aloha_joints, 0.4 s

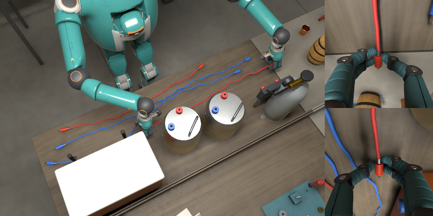R joints 76 34 -63 67 66 -91 42, 571 -156 858, 7 -14 -99, 100 8 6, 13, tips 0 -16 145, 12 13 146, -12 15 147. L joints 67 65 -60 43 81 -77 -15, 545 587 879, 7 15 -99, -99 12 -5, 9, tips 0 13 145, 12 -11 146, -12 -14 147. Torso joints 484. Base. Camera 1000 -267 2164, -35 17 -92, 45 89 0
[1.168, 1.142, -1.040, 0.749, 1.412, -1.348, -0.257, 0.07, 0.000, 0.013, 0.145, 0.012, -0.011, 0.146, -0.012, -0.014, 0.147, 1.334, 0.585, -1.100, 1.169, 1.159, -1.582, 0.742, 0.10, 0.000, -0.016, 0.145, 0.012, 0.013, 0.146, -0.012, 0.015, 0.147, 0.484, 0.000, 0.000, 0.000]

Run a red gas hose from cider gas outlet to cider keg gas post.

[1.169, 1.143, -1.040, 0.750, 1.412, -1.348, -0.256, 0.00, 0.000, -0.011, 0.132, 0.012, 0.007, 0.138, -0.012, 0.006, 0.138, 1.334, 0.586, -1.100, 1.169, 1.158, -1.581, 0.742, 0.02, 0.000, -0.007, 0.142, 0.012, 0.007, 0.145, -0.012, 0.007, 0.145, 0.484, 0.000, 0.000, 0.000]
